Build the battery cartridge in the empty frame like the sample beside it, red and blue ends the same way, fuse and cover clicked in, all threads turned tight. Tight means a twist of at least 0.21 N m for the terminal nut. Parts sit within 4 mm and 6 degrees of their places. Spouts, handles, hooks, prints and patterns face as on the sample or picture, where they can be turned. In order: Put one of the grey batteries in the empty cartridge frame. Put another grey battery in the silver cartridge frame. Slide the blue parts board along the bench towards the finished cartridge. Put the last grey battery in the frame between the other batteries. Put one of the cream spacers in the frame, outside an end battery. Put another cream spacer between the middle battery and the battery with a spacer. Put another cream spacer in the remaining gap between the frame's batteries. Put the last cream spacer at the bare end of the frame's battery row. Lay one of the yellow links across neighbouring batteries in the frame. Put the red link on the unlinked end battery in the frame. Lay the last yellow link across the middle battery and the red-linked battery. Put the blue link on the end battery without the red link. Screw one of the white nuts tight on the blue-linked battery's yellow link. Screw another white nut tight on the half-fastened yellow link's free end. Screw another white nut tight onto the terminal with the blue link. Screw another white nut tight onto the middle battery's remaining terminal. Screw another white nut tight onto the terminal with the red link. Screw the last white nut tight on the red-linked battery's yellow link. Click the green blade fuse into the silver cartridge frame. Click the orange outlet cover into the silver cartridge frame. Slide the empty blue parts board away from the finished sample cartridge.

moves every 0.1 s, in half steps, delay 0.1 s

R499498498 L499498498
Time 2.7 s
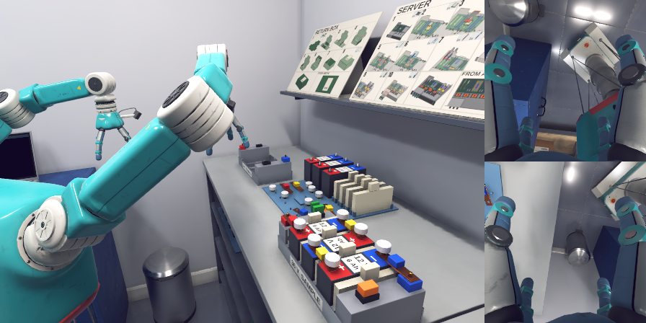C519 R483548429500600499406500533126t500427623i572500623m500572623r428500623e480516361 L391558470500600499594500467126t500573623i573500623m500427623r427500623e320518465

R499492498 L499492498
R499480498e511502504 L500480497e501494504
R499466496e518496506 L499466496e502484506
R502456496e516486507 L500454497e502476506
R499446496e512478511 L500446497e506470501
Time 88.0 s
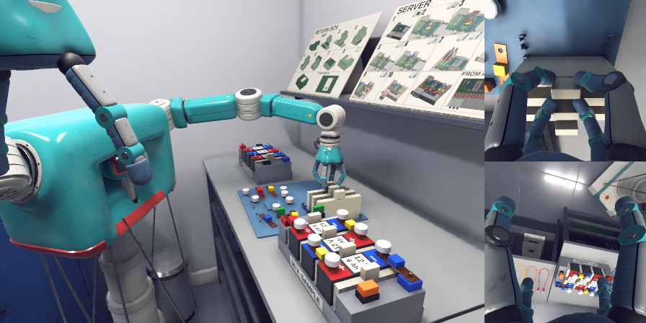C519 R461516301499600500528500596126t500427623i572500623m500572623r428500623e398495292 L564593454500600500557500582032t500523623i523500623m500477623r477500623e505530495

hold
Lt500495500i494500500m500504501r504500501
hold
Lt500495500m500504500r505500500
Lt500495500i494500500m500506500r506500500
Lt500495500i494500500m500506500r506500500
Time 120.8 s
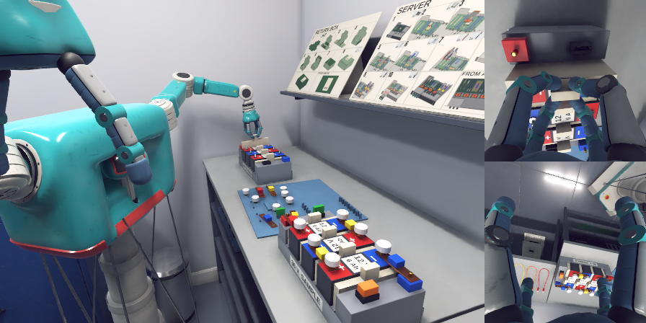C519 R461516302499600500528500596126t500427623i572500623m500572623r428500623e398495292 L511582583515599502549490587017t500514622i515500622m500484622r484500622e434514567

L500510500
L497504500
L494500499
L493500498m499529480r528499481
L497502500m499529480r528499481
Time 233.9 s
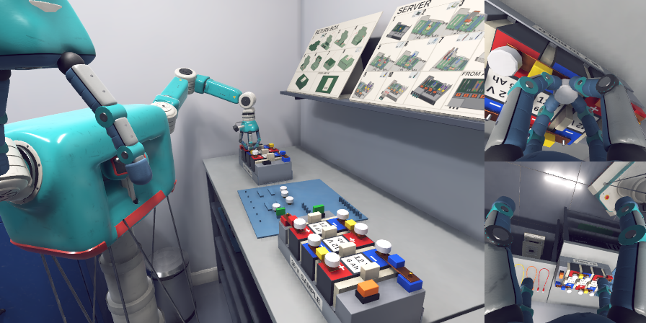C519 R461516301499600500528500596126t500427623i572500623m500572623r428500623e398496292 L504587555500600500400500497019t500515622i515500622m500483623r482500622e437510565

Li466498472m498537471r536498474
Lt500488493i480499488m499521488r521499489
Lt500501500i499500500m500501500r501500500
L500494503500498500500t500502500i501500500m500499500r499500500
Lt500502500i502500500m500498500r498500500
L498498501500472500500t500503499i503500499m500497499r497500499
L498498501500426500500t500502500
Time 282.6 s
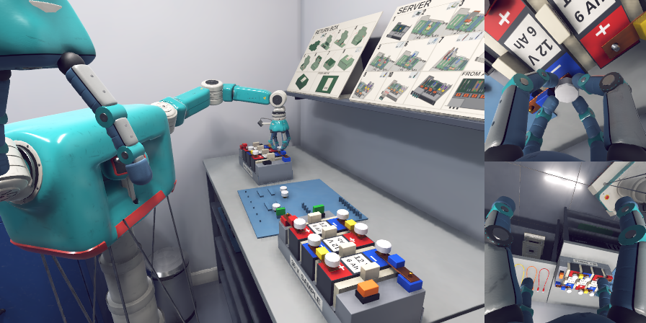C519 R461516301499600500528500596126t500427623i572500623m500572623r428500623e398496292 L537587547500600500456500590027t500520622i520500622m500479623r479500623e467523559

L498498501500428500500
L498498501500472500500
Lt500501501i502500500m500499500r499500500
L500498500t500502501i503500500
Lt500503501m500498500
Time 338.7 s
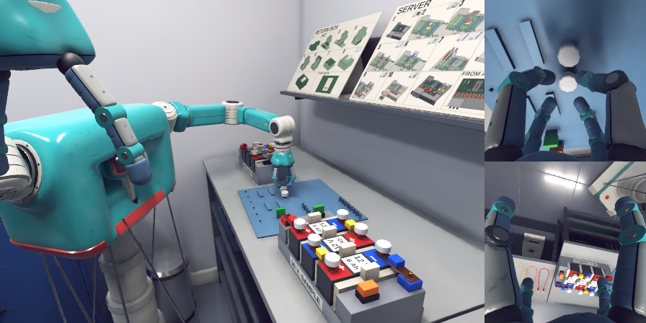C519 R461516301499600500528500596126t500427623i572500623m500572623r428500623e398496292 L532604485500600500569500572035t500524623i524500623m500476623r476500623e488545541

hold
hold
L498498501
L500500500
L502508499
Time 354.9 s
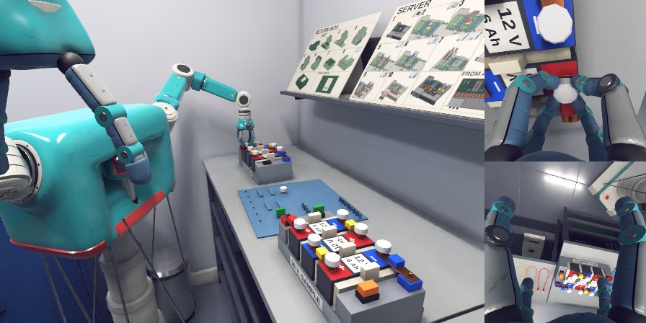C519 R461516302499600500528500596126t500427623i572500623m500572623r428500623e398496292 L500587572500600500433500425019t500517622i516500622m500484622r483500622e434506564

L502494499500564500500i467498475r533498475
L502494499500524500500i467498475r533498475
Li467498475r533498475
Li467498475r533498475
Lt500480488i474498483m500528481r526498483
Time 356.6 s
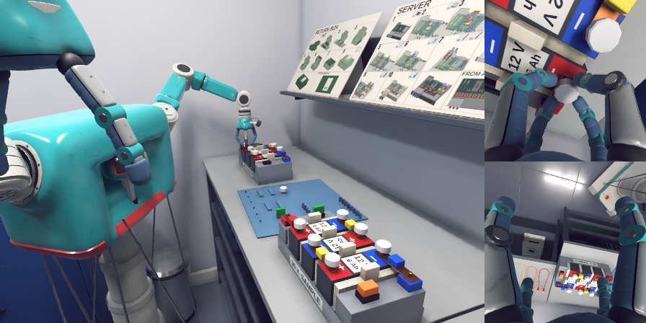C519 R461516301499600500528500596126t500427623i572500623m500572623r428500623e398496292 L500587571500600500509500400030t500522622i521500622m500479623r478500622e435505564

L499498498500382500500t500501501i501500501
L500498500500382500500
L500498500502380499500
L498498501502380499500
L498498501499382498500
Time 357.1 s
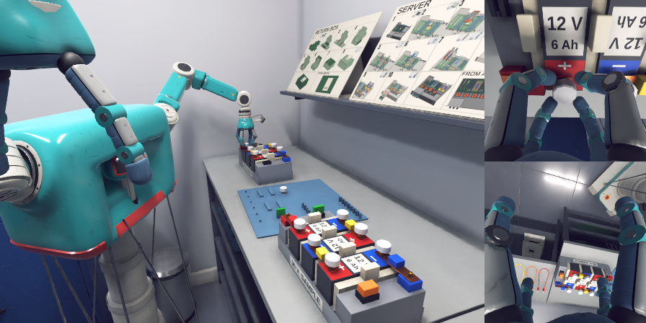C519 R461516302499600500528500596126t500427623i572500623m500572623r428500623e398496292 L500587571500600500593501462032t500523623i523500623m500477623r477500623e435504563

L500498500499382498500e500500500
L496500501500382500500
L484500500500380503500m500503500
L476500496498378504500i500500499
L489494496500378500500m500506499
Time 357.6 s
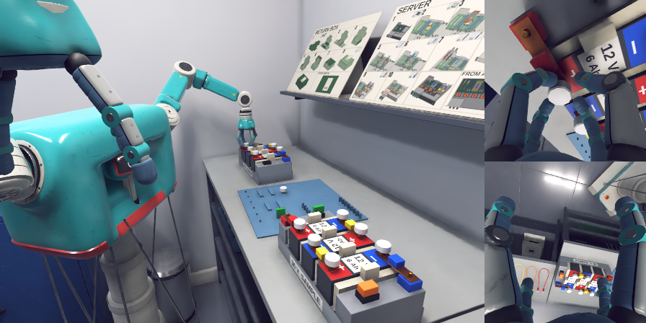C519 R462516302499600500528500596126t500427623i572500623m500572623r428500623e398496292 L501587571500600500578500563036t500523623i522500623m500474624r477500623e436503563

L501500502498380501500i501500500m500502499
L504500502498382501500e503500500
L500498500500382500500
L494496499502382499500
L488500502500380503500
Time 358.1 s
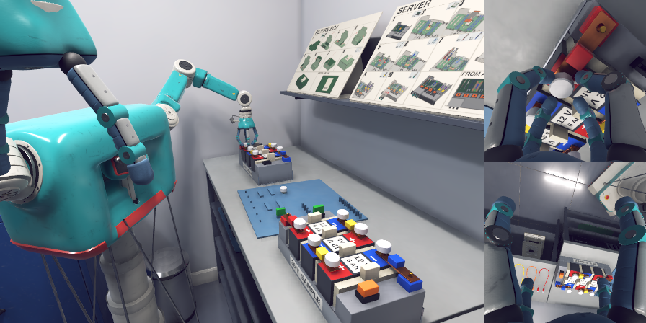C519 R462516301499600500528500596126t500427623i572500623m500572623r428500623e398496292 L502586571502600500481500598033t500524623i527500624m500477623r477500623e437502562

L477500498498378504500
L470500491497376505500i487500497
L490494498500386500500i494500498
L504502502498428501500
L504500502500472500500i501500500
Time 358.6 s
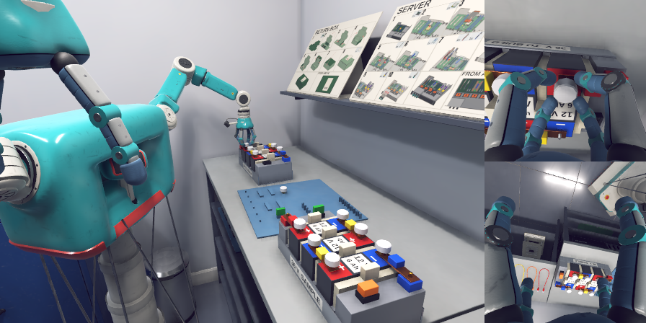C519 R461516301499600500528500596126t500427623i572500623m500572623r428500623e398496292 L500587571500600500406500534032t500523623i522500623m500477623r477500623e438499560

Li501500501
hold
hold
L501500502
L501500502
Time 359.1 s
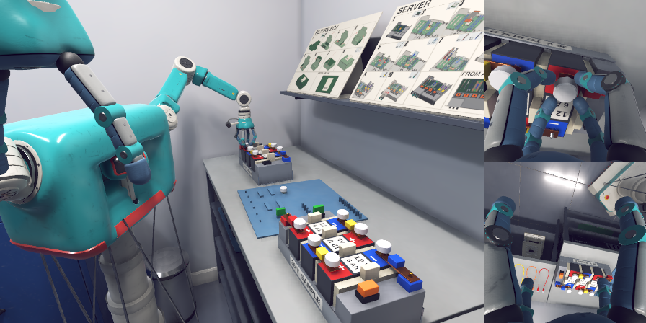C519 R461516302499600500528500596126t500427623i572500623m500572623r428500623e398496292 L500587571500600500404500529032t500523623i523500623m500477623r477500623e438499560

L501500502
hold
hold
hold
hold
Lt500495500i494500500m500504501r505500500
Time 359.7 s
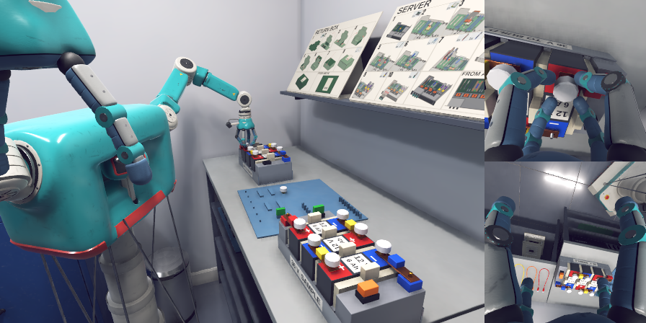C519 R461516301499600500528500596126t500427623i572500623m500572623r428500623e398496292 L501587571500600500404500529032t500523623i523500623m500477623r477500623e438500560

hold
Lt500495500i494500500m500504500r505500500
Lt500500499i499500500m500506500r505500500
Lt500501499i499500499m500506499r505500500
Lr506500500
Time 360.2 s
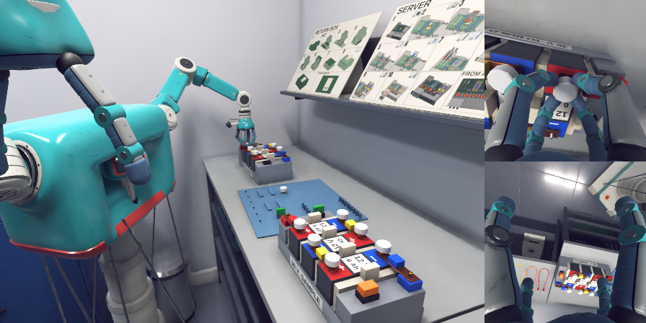C519 R461516301499600500528500596126t500427623i572500623m500572623r428500623e398496292 L500587571500600500404500529025t500521623i520500624m500482624r482500624e438500560

Lt500498499i496500498m500502499r502500499
Lt500488495i481500491m500516491r516500491
Lt500480490i471500483m500526483r527500482
Lt500480490i471500482m500527482r528500481
L497498500500524500500t500481490i471500482e497508505
L497498500500566500500t500480489i470500481m500526482
L497496500500598500500m500527482r528500481
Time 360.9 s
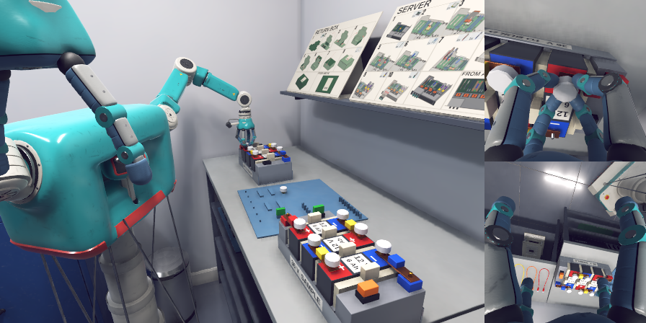C519 R461516301499600500528500596126t500427623i572500623m500572623r428500623e398496292 L501587572500600500406500535020t500519622i518500623m500486622r485500623e438500561

L498496501500608500500t500479488i469500480m500528481r528500480
L498496501500610500500t500477486i466500476m500531477r531500476
L500496503500610500500t500476485i464500474m500532475r533500475
L498496504500610500500t500475484i463500472m500534473r534500473
L498496504502610499500
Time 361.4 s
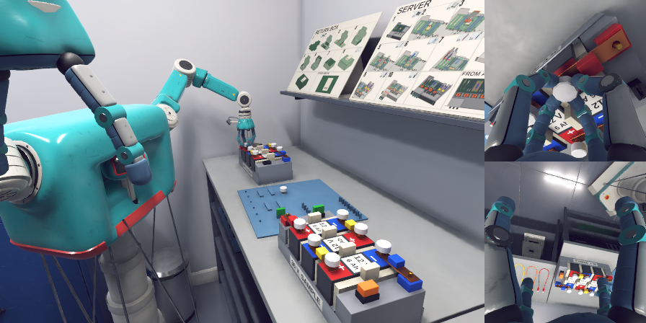C519 R461516301499600500528500596126t500427623i572500623m500572623r428500623e398496292 L501587571500600500474500597019t500519622i518500623m500486622r485500622e437502562

L499496506502610499500
L502496506500610500500e495510507
L502496506500608500500
L502496506500610497500
L504496507500610497500
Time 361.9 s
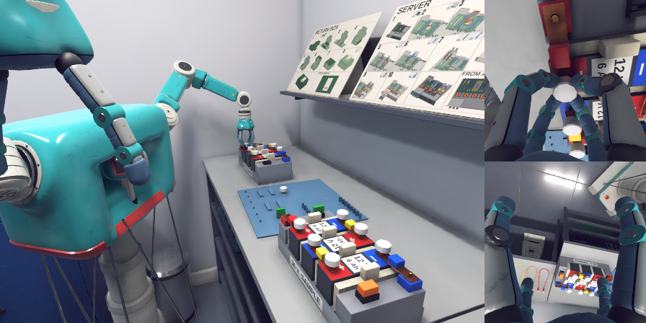C519 R461516301499600500528500596126t500427623i572500623m500572623r428500623e398496292 L500587571499600499568501573019t500518622i518500623m500486622r486500622e436503563

L505496506502610499500
L507496505502610499500
L507496505500610497500
L508496504499610498500
L508496504499610498500e497510505
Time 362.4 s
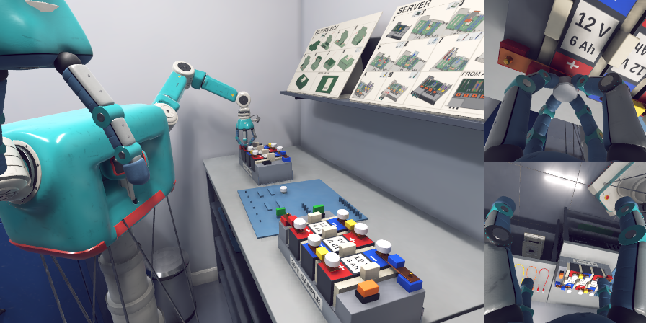C519 R461516301499600500528500596126t500427623i572500623m500572623r428500623e398496292 L499587571499600500598501482019t500518622i518500623m500486622r485500622e435504563

L510496502500610497500e497512505
L510494502500610497500
L510494500499610498500
L510494500500610500500
L509494498500610497500
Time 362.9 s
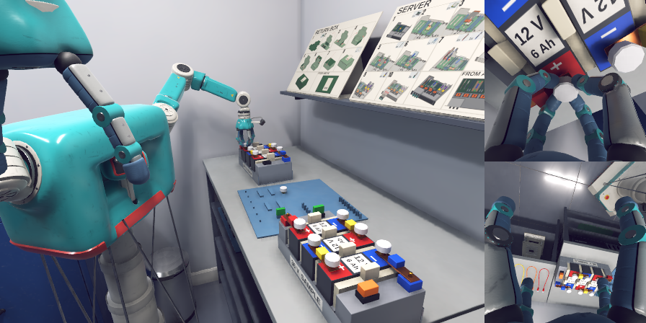C519 R461516302499600500528500596126t500427623i572500623m500572623r428500623e398496292 L499587572499600500537500407019t500518622i518500623m500486622r485500623e435505564

L509494498499610498500
L507494496499610498500t500475484i463499472r534499474
L507494496499612498500
L506494495500612500500
L505494496500610500500
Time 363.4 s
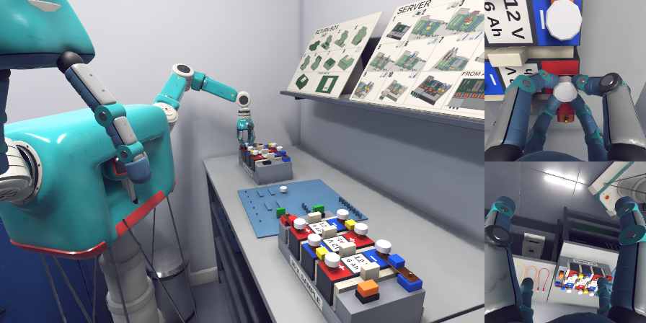C519 R461516302499600500528500596126t500427623i572500623m500572623r428500623e398496292 L500588572500600500441500419019t500519622i518500623m500486622r485500623e434506564

L505494496499586498500i463499472m499533474r534499474e497508505
L502494496499542498500i463499472m499533474r533499474
L502494496500512500500i463499472m499533474r533499474
Li463499471r533499474
Li463499471r533499474
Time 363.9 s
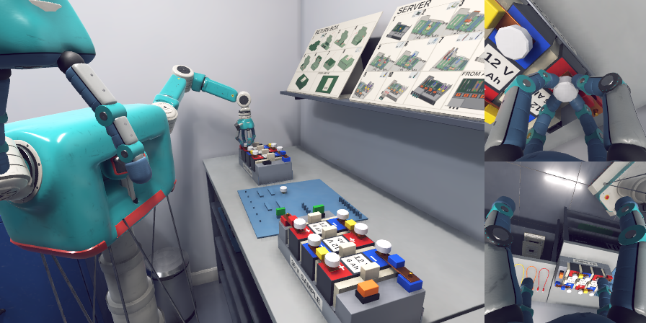C519 R461516302499600500528500596126t500427623i572500623m500572623r428500623e398496292 L500588572499600500406499466019t500519622i518500623m500486622r485500623e434507565

Lt500486493i479499488m499519489r519499489
Lt500499500i499500500m500501500r501500500
Lt500501500i501500500m500499500r499500500
L500494497499498498500t500502500i502500500m500498500r498500500
L500496497499472498500t500502499i503500499m500498499r498500499
L502496499502426499500
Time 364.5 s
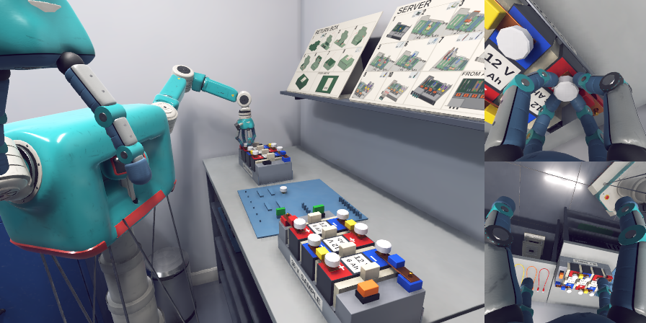C519 R461516302499600500528500596126t500427623i572500623m500572623r428500623e398496292 L500587572500600500406499466024t500521623i520500623m500484623r482500624e434507565

L500498500500394500500i502500500
L499498498500384500500m500499500
L499498498500382500500t500499500
L500498500502382499500t500498500
L500498500502382499500r502500499
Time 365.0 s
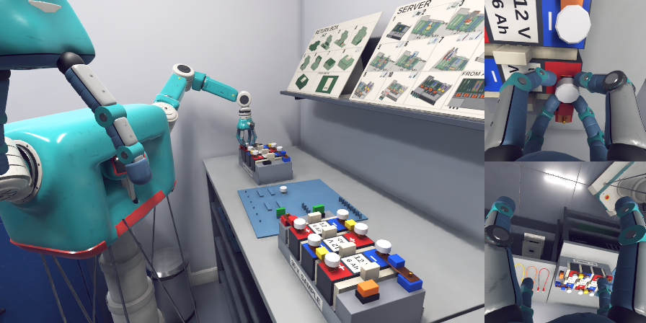C519 R461516302499600500528500596126t500427623i572500623m500572623r428500623e398496292 L501587571499600500467500406027t500522622i522500623m500482622r479500623e435506564

L500498500499382498500r503500499
L500498500499382498500e500500500
L500498500500382500500r504500499
L500498500500382500500
L500498500502380499500r504500498
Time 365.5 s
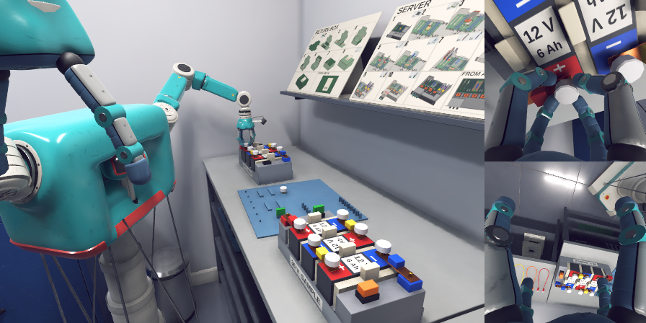C519 R461516302499600500528500596126t500427623i572500623m500572623r428500623e398496292 L500587572500600500568500426026t500521622i522500623m500481623r479500623e435505564

L500498500502380499500r504500498
L500498500500382500500m500502499r505500498
L500498500500382500500m500503499
L493500501498380501500m500507498e499500498
L482500497498378501500m500514497r499500501
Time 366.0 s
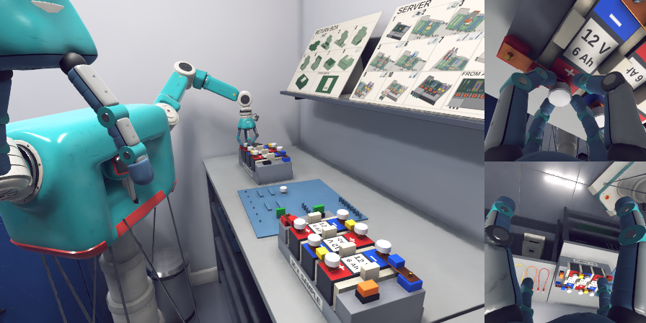C519 R462516302498600500528500596126t500427623i572500623m500572623r428500623e398496292 L503587572501600500597499525036t500520622i522500623m500471625r483500622e436503563

L477500493498378504500m500520495r498500501
L496498501500378500500m500512495r497500501
L503502503500380500500m500508496
L503498503500380500500
L500496503500380500500m500507497
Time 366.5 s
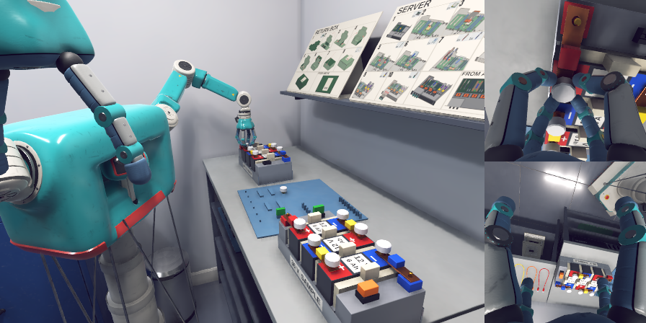C519 R461516301499600500528500596126t500427623i572500623m500572623r428500623e398496292 L500587571500600500522500597025t500521622i522500623m500482622r481500622e436502562

L500498503500380500500e501500502
L500498503500382500500m500505498
L500498503500382500500
L498498504500382500500m500503499
L497498503500406500500
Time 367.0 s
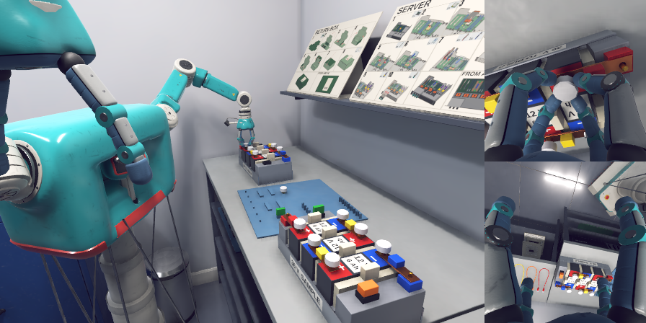C519 R461516301499600500528500596126t500427623i572500623m500572623r428500623e398496292 L501587571500600500424500565023t500521622i522500623m500485621r481500623e437501561

L498498501500452500500m500502500
hold
Lm500502500
Lm500501500
hold
L497498500m500500499
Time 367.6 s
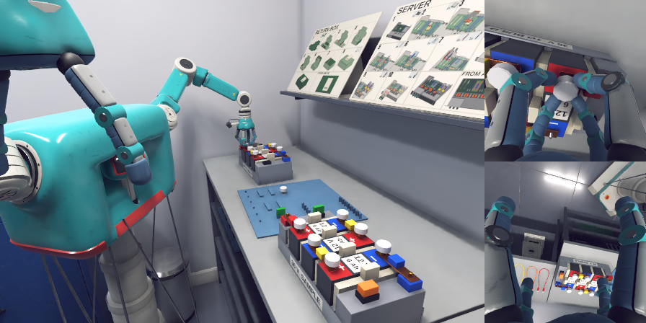C519 R461516301499600500528500596126t500427623i572500623m500572623r428500623e398496292 L501587571500600500404500528024t500521622i522500623m500484622r481500622e438500561

L496496498t500498499
hold
Lt500499500m500500499
Lm500501500
Lm500500501
Lt500498501i496500500m500497501r503500500
Lt500497501m500497501
Lt500502501i495500500m500497501r504500501
Li495500500r499500500
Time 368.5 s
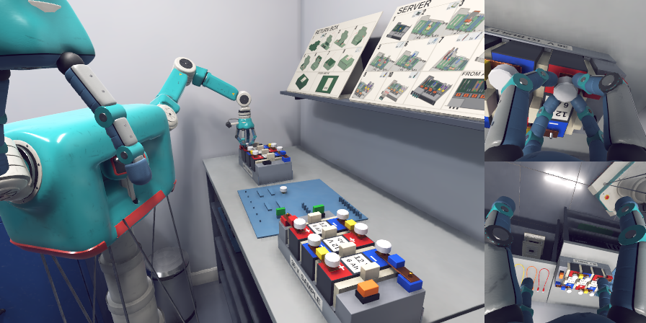C519 R461516301499600500528500596126t500427623i572500623m500572623r428500623e398496292 L500587571500600500404500528025t500520623i520500623m500481622r482500623e437500560

Lt500494498i492500497m500507498r507500497
Lt500482491i478500487m500522488r522500487
Lt500474485i467500476m500533477r533500476
Lt500480488i472500481m500525484r529500481
L500498500500508500500t500482490i475500484m500522487r526500484
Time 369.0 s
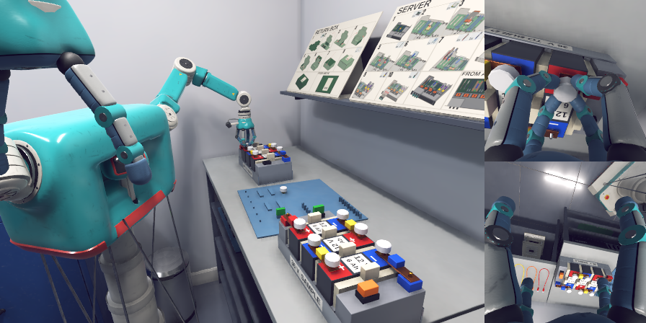C519 R461516302499600500528500596126t500427623i572500623m500572623r428500623e398496292 L500587571500600500404500528020t500517622i517500622m500484621r484500622e438500560

L500498500500544500500
L500498500500584500500
L500498500500606500500
L501498502500610500500
L501496502500610500500t500479488i471500481m500525484r529500481e492510506
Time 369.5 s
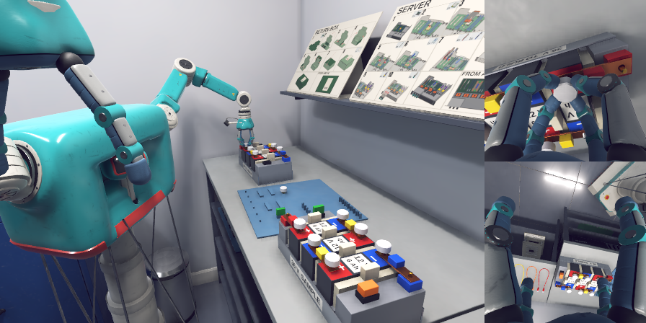C519 R461516301499600500528500596126t500427623i572500623m500572623r428500623e398496292 L500587571499600500438500578020t500517622i517500622m500484621r484500622e437501561

L501496502500610500500t500477486i468500477m500528481r532500477
L501496502500610500500t500475483i466500473m500531477r534500473
L501496502500610500500
L501496502499610498500r534500474
L501496502499610498500t500476484
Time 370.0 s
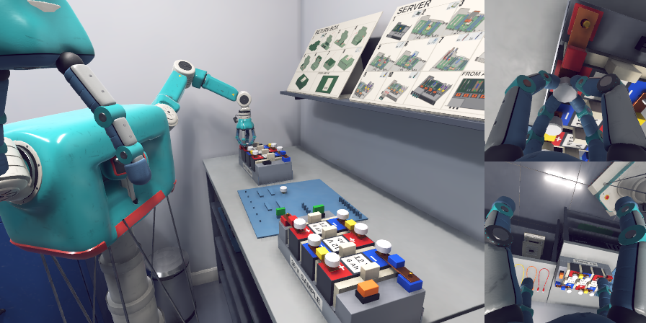C519 R461516301499600500528500596126t500427623i572500623m500572623r428500623e398496292 L500587571499600500533500594019t500517622i517500622m500484621r484500622e436502562

L501496502502610499500
L501496502502612499500
L501496502500610500500e495510507
L503496500500610500500
L503496500500610500500
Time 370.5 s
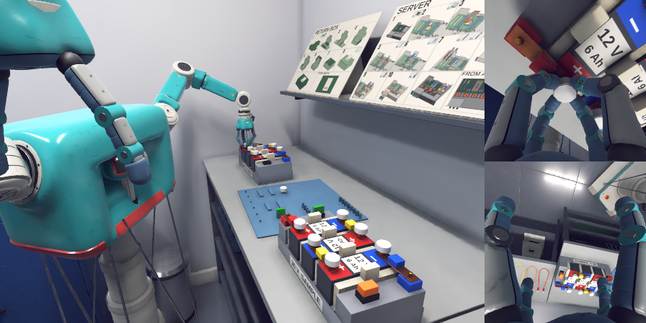C519 R461516301499600500528500596126t500427623i572500623m500572623r428500623e398496292 L500587571499600500597501522019t500517622i517500622m500484621r484500622e435503563

L503496500499610498500
L503496500499610498500
L503496500500610500500
L503496500500610500500
L503496500500610500500
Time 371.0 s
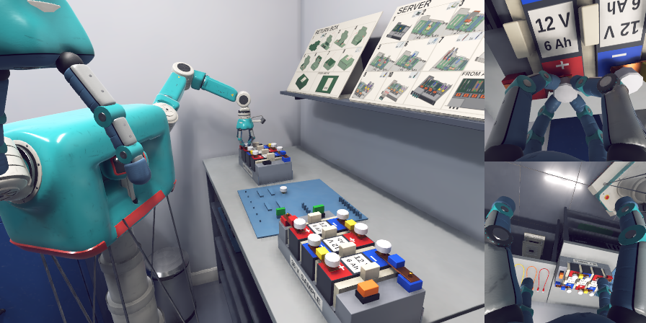C519 R461516302499600500528500596126t500427623i572500623m500572623r428500623e398496292 L500587571499600500571501429019t500517622i516500622m500484621r484500622e435504563

L503494500500610500500
L503494500500612500500e495510504
L503494500499612498500
L503494500499610498500i467500474r534500473
L503494500500610500500
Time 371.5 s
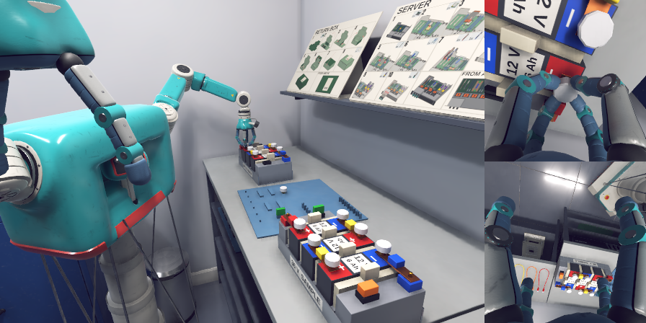C519 R461516302499600500528500596126t500427623i572500623m500572623r428500623e398496292 L500587571500600500477500403019t500517622i516500622m500484621r484500622e434506564

L502494499500610500500
L502494499500610500500
L502494499500602500500
L502494499500566500500
hold
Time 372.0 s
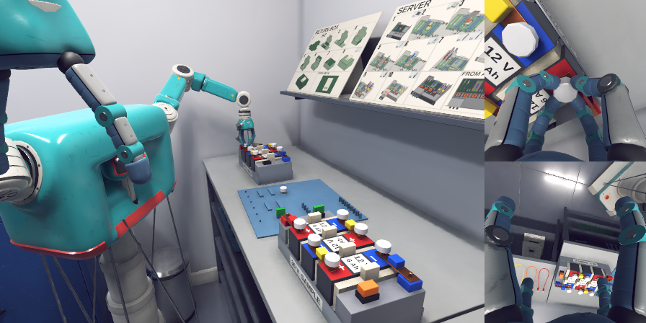C519 R461516302499600500528500596126t500427623i572500623m500572623r428500623e398496292 L500587571499600500408499462019t500517622i516500622m500484621r484500622e434506564

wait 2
Lt500487493i481500490m500517491r520500489
Lt500499500i499500500m500501500r501500500
Lt500501500i501500500m500499500r499500500
L500496500499492498500t500502500i502500500m500497500r498500500
L500496500499454498500t500502499i502500499r498500499
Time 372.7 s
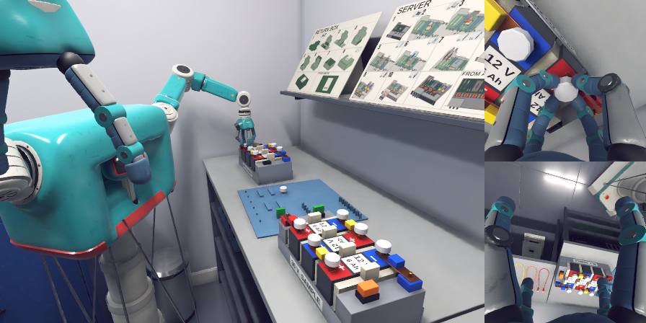C519 R461516302499600500528500596126t500427623i572500623m500572623r428500623e398496292 L500587571499600500406499466023t500519623i518500623m500483622r482500623e434506564

L500498500500414500500
L500498500500392500500e501502502
L498498501500388500500
L497498500500388500500t500499500r501500500
L497500500500386500500
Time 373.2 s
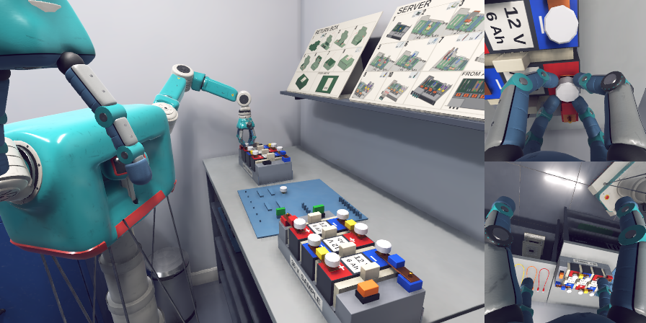C519 R461516301499600500528500596126t500427623i572500623m500572623r428500623e398496292 L500587571500600500453500412026t500521622i520500622m500481622r479500622e434506564

L499498498500386500500
L500498500500386500500
L498498501500386500500
L498498501502388499500
L500498500502388499500e500500500
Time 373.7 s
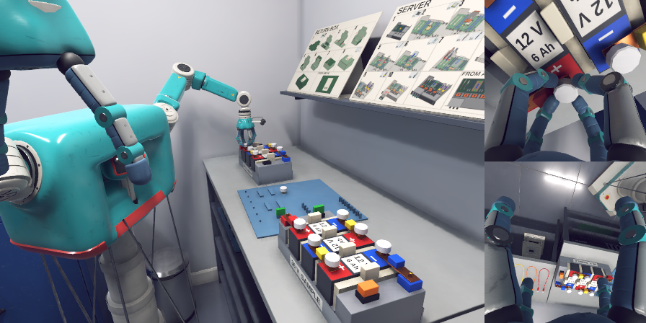C519 R461516301499600500528500596126t500427623i572500623m500572623r428500623e398496292 L500587571500600500553500415026t500520622i520500622m500481622r480500623e435505563

L500498500500394500500
L500498500500432500500
L499498498500474500500
Lm500501499
hold
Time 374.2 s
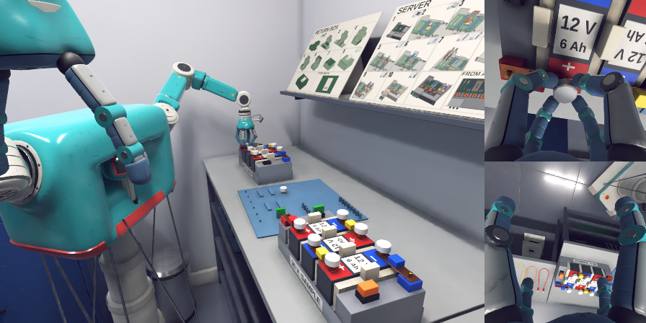C519 R461516301499600500528500596126t500427623i572500623m500572623r428500623e398496292 L500587571500600500596500471026t500520622i520500622m500480622r480500623e435504563

Lt500498501i498500501m500497501r503500501
hold
Lt500497501i497500501m500497502r504500501
Lt500496500i496500500m500498501r500500499
Lt500495500i501500500r499500499
Lt500497500
L498498501t500491495i485500493m500515494r518500492
Lt500481488i471500482m500529484r530500482
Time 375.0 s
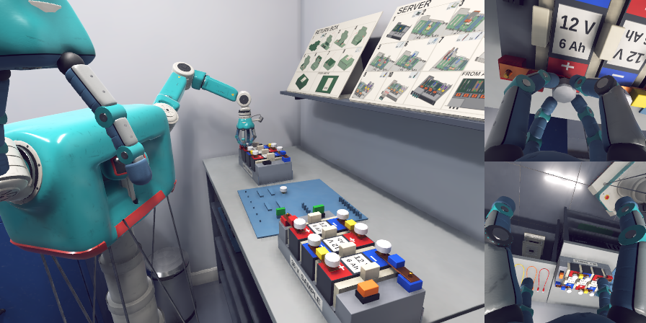C519 R461516301499600500528500596126t500427623i572500623m500572623r428500623e398496292 L500587571500600500596500470026t500516624i519500623m500477623r481500623e435504563

L497498503500506500500t500475481i464500472m500536475r537500472
L497498503500540500500t500476483i465500473m500533477r536500473
L497496503500578500500i466500474
L497496503500596500500t500478484
L498496504500596500500
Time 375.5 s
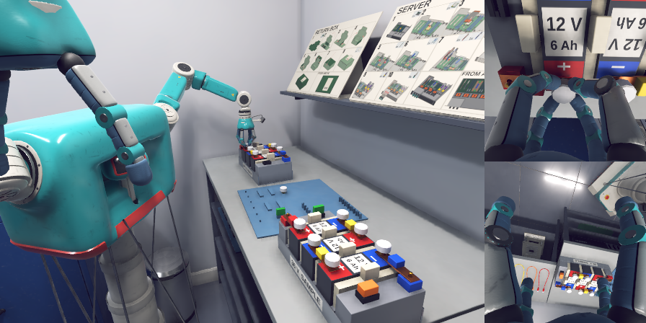C519 R461516301499600500528500596126t500427623i572500623m500572623r428500623e398496292 L500587571500600500584500445019t500513622i516500622m500481622r484500622e435504563

L498498501500496500500
hold
hold
hold
hold
